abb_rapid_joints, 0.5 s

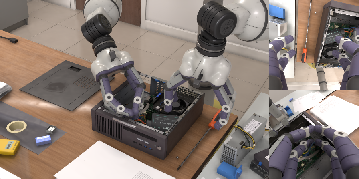R joints 73 -10 -64 27 96 -45 54, 1022 245 97, 33 75 -58, 83 -52 -20, 0, tips 29 -9 235, 29 10 236, -29 13 236, -29 -13 237. L joints 81 31 -68 53 -101 99 -56, 912 428 128, -3 -10 -99, 24 -97 9, 146, tips 30 86 235, 29 -86 234, -29 -86 235, -29 86 234. Torso joints 589. Camera 1924 924 930, -67 -50 -55, -61 79 2
T_ROB_R: MoveAbsJ [73.4,-9.6,-63.7,26.7,96.0,-44.9,53.9], vmax, fine, tool0;
T_ROB_R: g_MoveTo 0.0;
T_ROB_R: Set_thumb [29.5,-9.1,235.3];
T_ROB_R: Set_index [29.5,10.1,235.9];
T_ROB_R: Set_middle [-29.5,13.1,236.4];
T_ROB_R: Set_ring [-29.5,-13.0,236.8];
T_ROB_L: MoveAbsJ [80.9,30.7,-67.7,53.4,-100.9,98.9,-55.6], vmax, fine, tool0;
T_ROB_L: g_MoveTo 145.8;
T_ROB_L: Set_thumb [29.8,85.9,234.7];
T_ROB_L: Set_index [29.5,-85.5,234.3];
T_ROB_L: Set_middle [-29.5,-85.6,234.7];
T_ROB_L: Set_ring [-29.5,85.6,234.4];
Set_torso [589.5];

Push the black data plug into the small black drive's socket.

T_ROB_R: MoveAbsJ [73.7,-9.8,-63.6,26.7,95.9,-45.0,54.2], vmax, fine, tool0;
T_ROB_R: Set_thumb [29.5,8.3,227.5];
T_ROB_R: Set_index [29.5,-15.8,222.9];
T_ROB_R: Set_middle [-29.5,-14.6,223.5];
T_ROB_R: Set_ring [-29.5,16.0,222.8];
T_ROB_L: g_MoveTo 145.9;
T_ROB_L: Set_thumb [29.8,86.1,234.7];
T_ROB_L: Set_index [29.5,-85.6,234.7];
T_ROB_L: Set_middle [-29.5,-86.0,234.7];
T_ROB_L: Set_ring [-29.5,85.9,234.7];
